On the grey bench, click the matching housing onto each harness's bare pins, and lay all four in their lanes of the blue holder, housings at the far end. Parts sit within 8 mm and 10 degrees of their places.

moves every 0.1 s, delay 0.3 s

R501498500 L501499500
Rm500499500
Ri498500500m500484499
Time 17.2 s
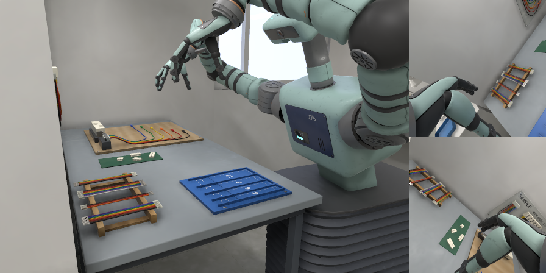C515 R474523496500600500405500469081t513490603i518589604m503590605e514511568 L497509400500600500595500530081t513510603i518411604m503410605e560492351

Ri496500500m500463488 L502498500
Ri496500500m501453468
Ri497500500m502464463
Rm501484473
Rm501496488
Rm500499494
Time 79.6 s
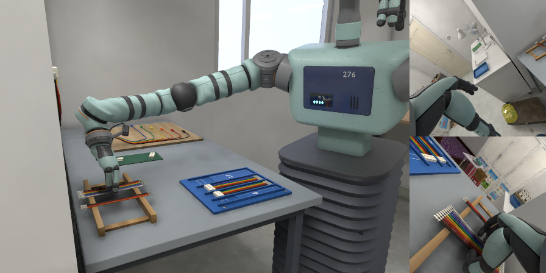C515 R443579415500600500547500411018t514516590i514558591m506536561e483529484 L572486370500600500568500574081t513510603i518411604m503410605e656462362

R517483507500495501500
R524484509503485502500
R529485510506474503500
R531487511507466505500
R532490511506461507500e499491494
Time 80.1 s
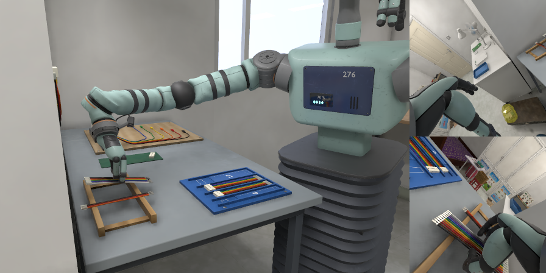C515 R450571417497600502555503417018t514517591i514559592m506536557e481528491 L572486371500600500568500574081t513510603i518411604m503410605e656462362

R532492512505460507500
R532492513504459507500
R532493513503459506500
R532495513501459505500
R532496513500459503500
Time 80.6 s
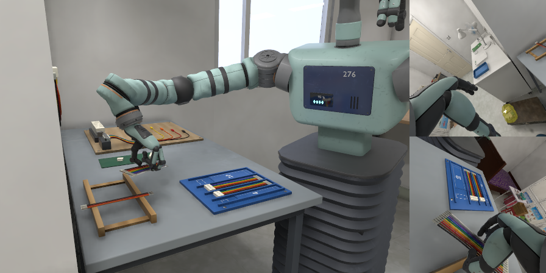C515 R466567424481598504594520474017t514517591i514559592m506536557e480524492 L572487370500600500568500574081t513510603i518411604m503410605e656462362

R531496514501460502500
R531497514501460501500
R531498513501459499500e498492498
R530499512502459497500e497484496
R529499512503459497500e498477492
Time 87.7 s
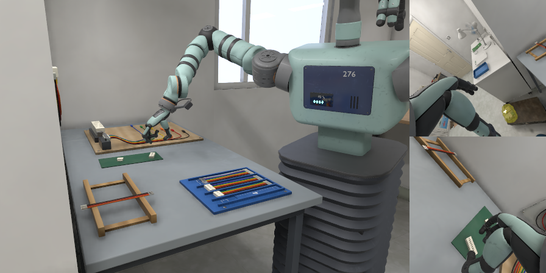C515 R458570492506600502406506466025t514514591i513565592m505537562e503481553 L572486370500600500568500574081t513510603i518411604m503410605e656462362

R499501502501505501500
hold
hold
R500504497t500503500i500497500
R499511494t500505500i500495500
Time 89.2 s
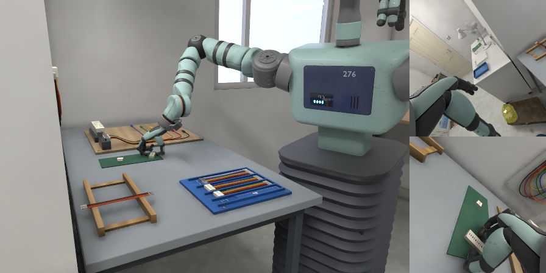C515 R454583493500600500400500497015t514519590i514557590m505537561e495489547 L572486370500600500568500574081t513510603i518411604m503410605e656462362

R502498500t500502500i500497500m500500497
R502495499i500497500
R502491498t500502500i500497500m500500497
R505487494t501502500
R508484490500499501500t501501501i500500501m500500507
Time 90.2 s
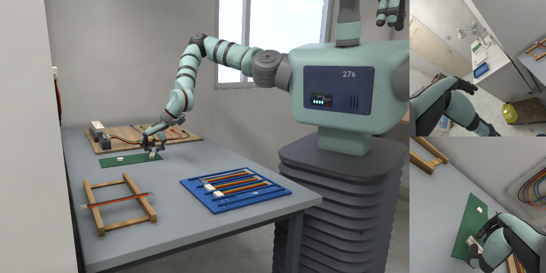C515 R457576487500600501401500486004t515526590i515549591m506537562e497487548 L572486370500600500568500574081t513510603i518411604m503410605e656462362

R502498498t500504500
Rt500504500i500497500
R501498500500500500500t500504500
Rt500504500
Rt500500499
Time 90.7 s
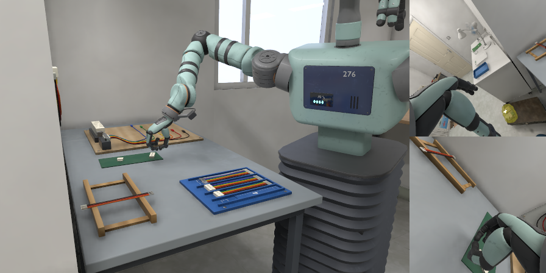C515 R461574481499600500410499455000t515531591i516543592m506537563e498485549 L572486370500600500568500574081t513510603i518411604m503410605e656462362

R498499507500506500500t500498500i500501500
R493499516500514500500t500493500i499508500
R490499520500518500500t499489501i498514500
R490499521500518500500t499489500i498514500
R490500521500518500500i499509499
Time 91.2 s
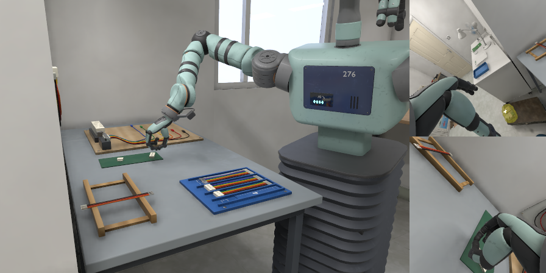C515 R460574483500600500408500461000t514532591i516544592m506537563e498485549 L572486370500600500568500574081t513510603i518411604m503410605e656462362

R490500521500518500500t500496499
R494499514500513500500
R498498506
hold
hold
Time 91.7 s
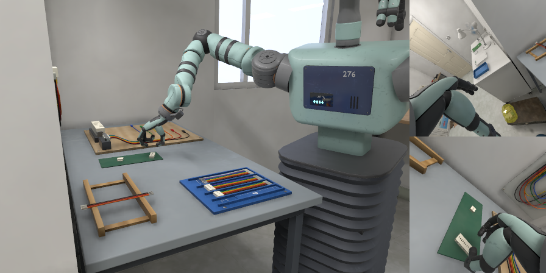C515 R454575495500600500400500494015t514520591i514559591m506537563e500484550 L572486370500600500568500574081t513510603i518411604m503410605e656462362

R502509495500501501500
R502520491
R502519493
R502512498
R501505500
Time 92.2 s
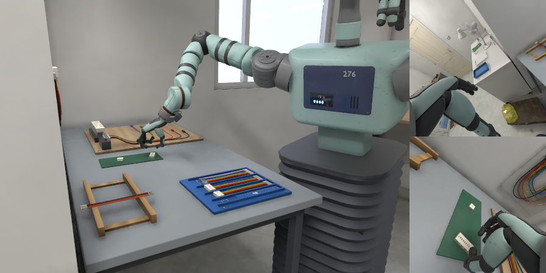C515 R454579493500600500400500498015t514520590i514559591m506537563e496487548 L572486370500600500568500574081t513510603i518411604m503410605e656462362

hold
hold
hold
hold
hold
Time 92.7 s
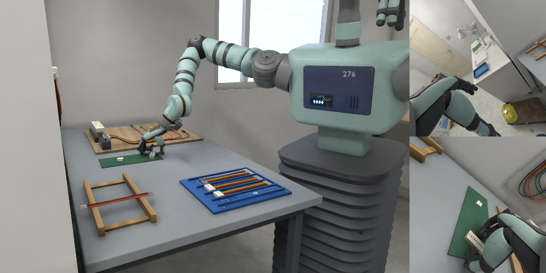C515 R454583493499600500400499498015t514520590i514559591m506537563e495489547 L572486370500600500568500574081t513510603i518411604m503410605e656462362

Ri500500501
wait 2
R500499500t501505500i501495500
hold
Ri501495500
Ri500495500
R502499501t500501500i500495500
Rt500502500i500495500
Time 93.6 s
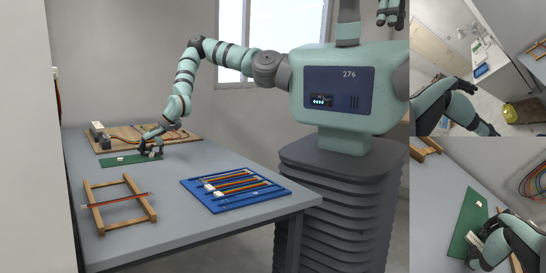C515 R453583493499600500400499498009t515524590i515554591m506537563e494489546 L572486370500600500568500574081t513510603i518411604m503410605e656462362

Rt500499500i500500501
Rt500501499i500499499m500500499
R501499500t500502498i501497498m500500497
hold
Rt500503499i500496499m500500497
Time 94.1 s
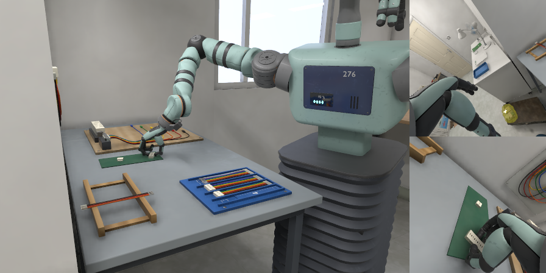C515 R454583493499600500400499498007t515524591i515551592m506537563e495489547 L572486370500600500568500574081t513510603i518411604m503410605e656462362

Rm500500497
hold
Rm500500497
hold
R501497500
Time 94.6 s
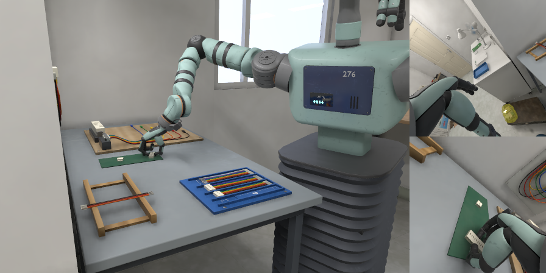C515 R454583493499600500400499497006t515525590i515550591m506537558e494489547 L572486370500600500568500574081t513510603i518411604m503410605e656462362

R502493499m500500498
R504489496
R506485492
R509484487500495500500
R512485483500486500500
R514487480500475500500
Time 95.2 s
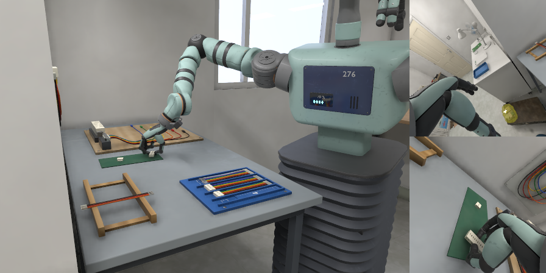C515 R454581492500600500400500498006t515525590i515550591m506537555e495488547 L572486370500600500568500574081t513510603i518411604m503410605e656462362

R514489478500465500500
R515491478500459500500
R515492478500457500500
R514493479500459499500
R514494480500462499500
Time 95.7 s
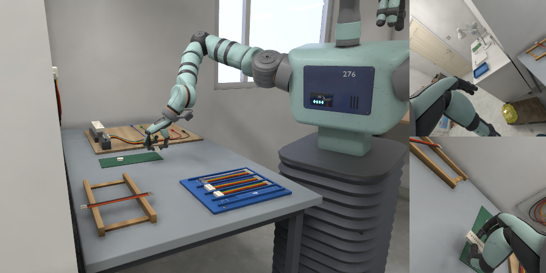C515 R460574482499600500407500462006t515525590i515550591m506537554e498485549 L572486370500600500568500574081t513510603i518411604m503410605e656462362

R513495480499464500500
R512496481499465500500
R512496481500465500500
R514496479500463500500
R515496477499459500500
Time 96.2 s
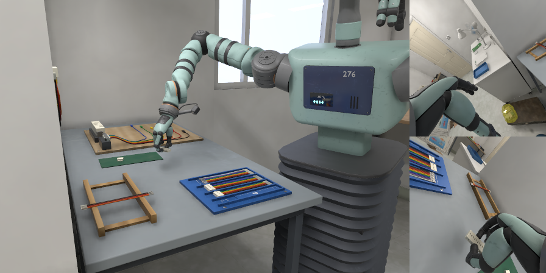C515 R468571470500600501458501409006t515525590i515550591m506537554e497485548 L572486370500600500568500574081t513510603i518411604m503410605e656462362

R516497476499457499500e480517475
R516497476500457499500
R516497476500458500500
R516498477500459500500
R516499478500458500500
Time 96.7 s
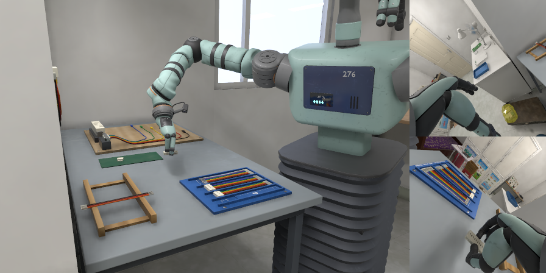C515 R475570457500600500538500408006t515525590i515550591m506537554e487494536 L572487370500600500568500574081t513510603i518411604m503410605e656462362

R516500478500458500500e485518452
R515501477500458500500e489514450
R515501477500459501500
R516503478501459501500
R516504478501458501500
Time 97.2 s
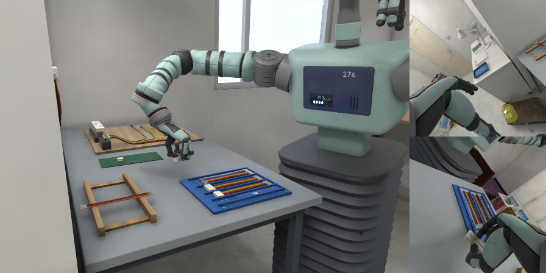C515 R483570445500600500590500457006t515525590i515550591m506537554e479503519 L572486370500600500568500574081t513510603i518411604m503410605e656462362

R513508480500464501500
R512513483500473500500
R508510490500483500500
R503503497
hold
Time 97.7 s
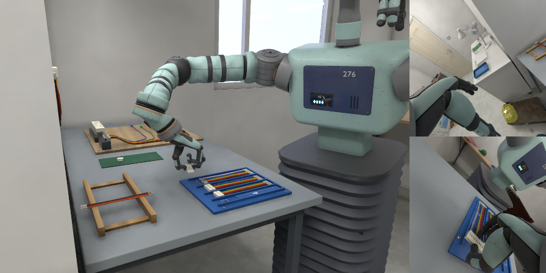C515 R491574431500600500593500536006t515525590i515550591m506537554e479512487 L572487370500600500568500574081t513510603i518411604m503410605e656462362

hold
hold
hold
R502506501
R503512501
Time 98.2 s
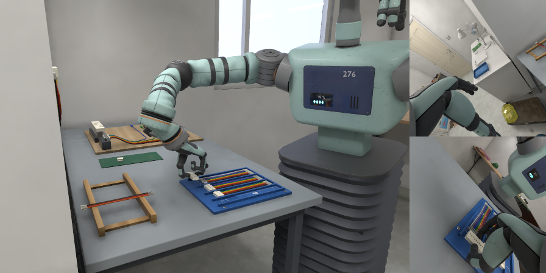C515 R492576430500600500589500546006t515525590i515550591m506537554e480513485 L572486370500600500568500574081t513510603i518411604m503410605e656462362

R502511501
R501507501500499501500
R501503501
R501500501500500500500
hold
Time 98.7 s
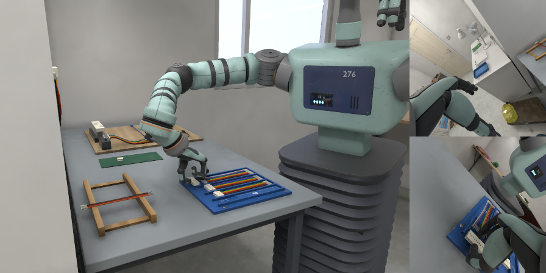C515 R493581430500600500589500546006t515525590i515550591m506537554e480516485 L572487370500600500568500574081t513510603i518411604m503410605e656462362

hold
Rt501502500
R501498501t500501500i500499500
Rt500499500i500501500
R500497501i500502500
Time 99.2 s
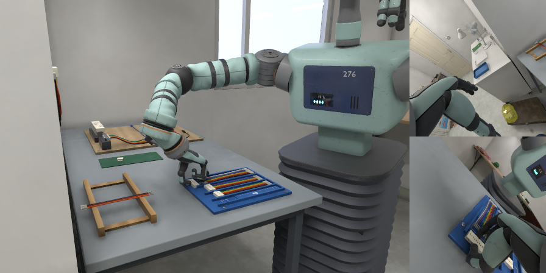C515 R493582430500600500589500546006t515525590i515550591m506537554e480516485 L572486370500600500568500574081t513510603i518411604m503410605e656462362

R500496501t500498500i500502500
R500495500500500501500t500497501i500502500
R498492499498500505500t499494500i499507500m500500501
R494490498495500508500t498490501i498512500m500499504e498489503
R492492497495500509500t498490501i498513500m500500505e498490504
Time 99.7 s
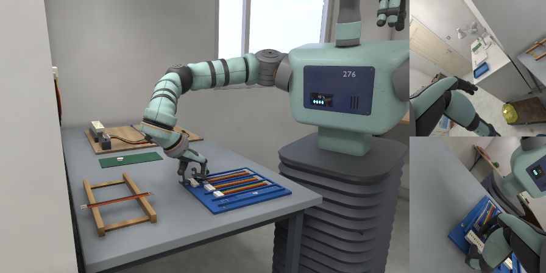C515 R493581430499600500589501546009t515523591i515553592m506537554e480515485 L572486370500600500568500574081t513510603i518411604m503410605e656462362

R492495497495500509500t499493500m500500505
R492497497497500506500m500500504
R493498497
R496501498
R498503499m500500501
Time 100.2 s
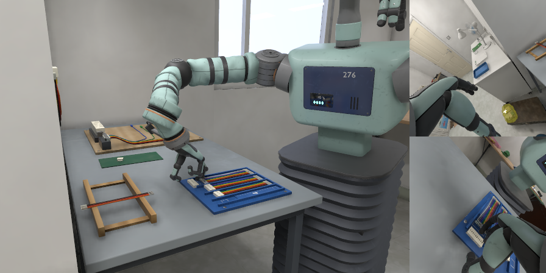C515 R488578428485599493588517545027t513512591i513566592m506537560e479511487 L572487370500600500568500574081t513510603i518411604m503410605e656462362

R501502501
R504500504i500501500
R507500505
R509500506
R509499506i500502501
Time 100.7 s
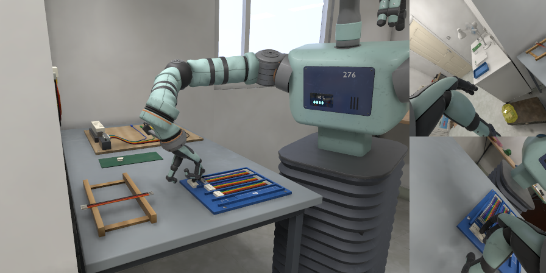C515 R487579427485599492587517545027t513511591i513566591m506536562e479512487 L572486370500600500568500574081t513510603i518411604m503410605e656462362

R508499505
R507499504502500495500i499503501
R506499503505500490500
R510501505507500487500
R515503508507500487500
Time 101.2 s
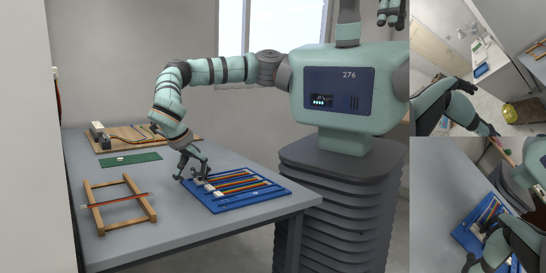C515 R491579429485599493588516546028t513511591i513567591m506536562e479512489 L572486370500600500568500574081t513510603i518411604m503410605e656462362

R517503510506500488500i500499500
R516501510505500491500
R513499508503500495500
R510499505
R505499503
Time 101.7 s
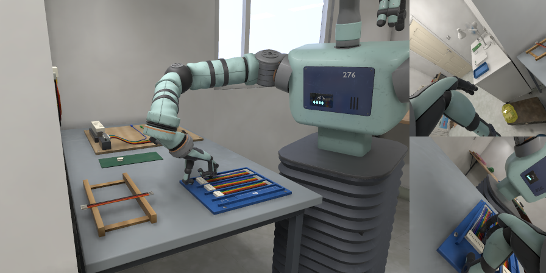C515 R499581434510599506588489546029t513511591i513569592m506536562e480515486 L572486370500600500568500574081t513510603i518411604m503410605e656462362

R502499501
hold
hold
R504499503t499500500
R507500505t500500499
R508500505t499500500
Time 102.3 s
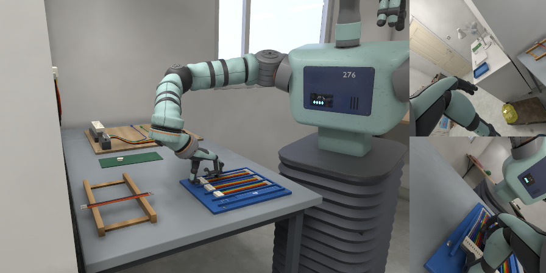C515 R502581435511599506588487546028t513511591i513568592m506536562e479516487 L572486370500600500568500574081t513510603i518411604m503410605e656462362

R509500505t500501500
R509500505
R510501506t500504499
hold
Rt500507498
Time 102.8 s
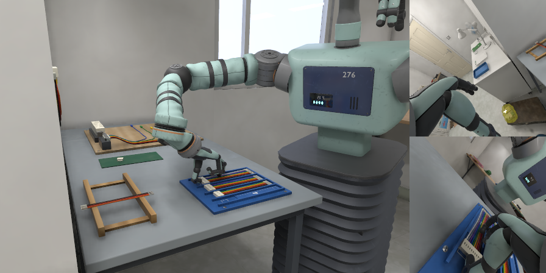C515 R504580436511599506588488546032t513508591i513568592m506536562e479515488 L572487370500600500568500574081t513510603i518411604m503410605e656462362

Rt500508498
Rt500509498
Rt500510497
Rt500510497
R504501502t500511497
R500500500t500511496
R495498498
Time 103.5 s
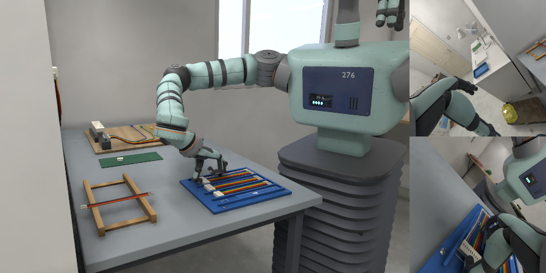C515 R504580436510599506588488546032t513507591i513568592m506536562e479515489 L572487370500600500568500574081t513510603i518411604m503410605e656462362

R491496496499500501500
R488494494496500507500
R485494492493500514500t499499500
R485495493491500517500t500494502e499489505
R488495494491500517500t500493503
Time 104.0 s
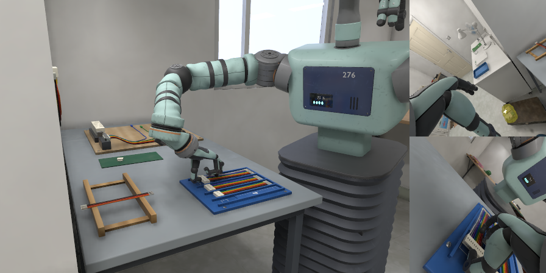C515 R501580435510599506588488546022t513517588i513568592m506536562e479515487 L572486371500600500568500574081t513510603i518411604m503410605e656462362

R493498496494500511500
R497502499
R499502500t500499500
hold
R498501500
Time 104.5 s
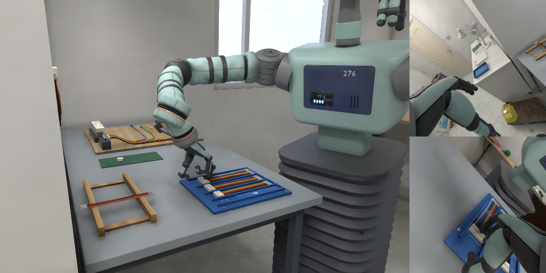C515 R493578431484598492587518545028t513512591i513568592m506536562e479511490 L572486370500600500568500574081t513510603i518411604m503410605e656462362

R497500499i500499500
R497500499
R498500500
R499496500i500500501
R500492501501500499500
